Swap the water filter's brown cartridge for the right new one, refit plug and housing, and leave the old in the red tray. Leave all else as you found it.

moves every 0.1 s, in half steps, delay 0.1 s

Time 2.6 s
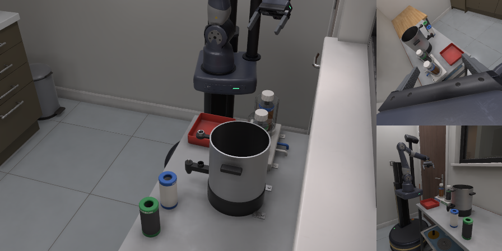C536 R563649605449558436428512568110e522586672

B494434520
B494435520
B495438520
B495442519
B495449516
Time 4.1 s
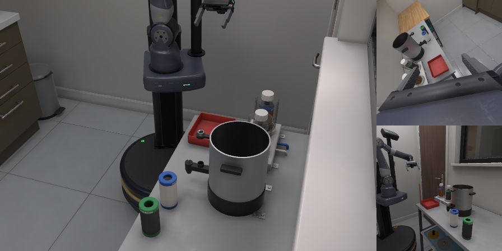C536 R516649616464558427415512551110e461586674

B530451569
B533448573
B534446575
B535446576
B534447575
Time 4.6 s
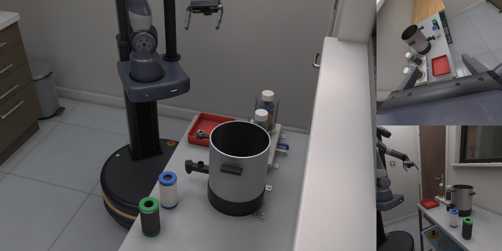C536 R509649611485558420404512527110e441586653

B532451570
B528455563
B524460555
B519467545
B515476534
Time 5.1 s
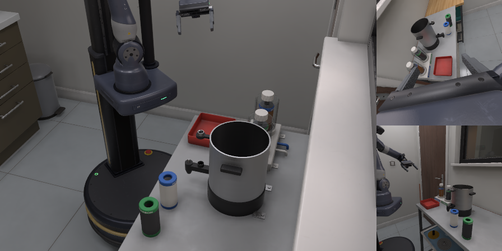C536 R503649603504558419401512503110e427586627

B509485522
B504493509
hold
hold
hold
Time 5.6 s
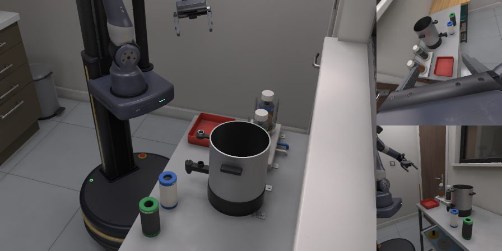C536 R503649602509558419401512498110e425586619

hold
R507504493504504497460
R516508487508506497460
R531516478513512494462
R545522469518518489500
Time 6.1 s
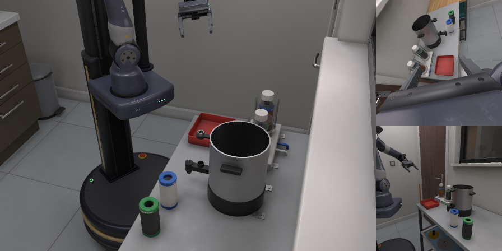C536 R505650600507561421401514502090e426586620

R554528464522520488500
R554528464524522488500
R554528464524522488500
R557528465524522488500
R557528465524522488500
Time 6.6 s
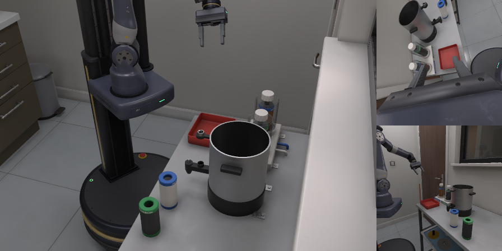C536 R520658591499576435406521526066e439586623

R556528463522522488500
R556528463522522488500
R557528465522522488500
R557528465525522489500
R557528465525524489500
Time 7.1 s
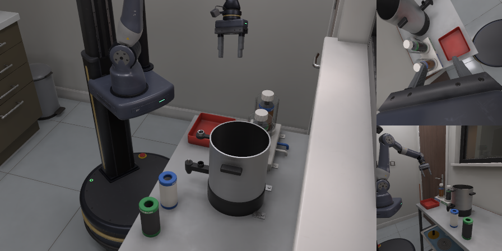C536 R537666582496589454417522550066e457589620

R557526465523524490500
R559526465523524490500
R559526465523522490500
R559528465523522490500
R557526465523524492500
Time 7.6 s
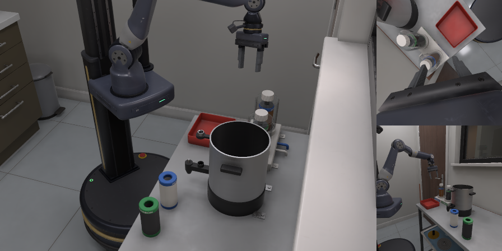C536 R553673572496597476432515572066e475596611

R557526465523524492500
R557524467523524492500
R552522470521522492500
R539516477515516495500
R522510486509508496500
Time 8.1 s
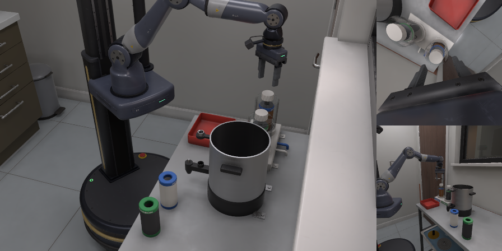C536 R569680564499600497450502586066e491610599

R507502495504504497500
hold
R498498500
hold
R496500501
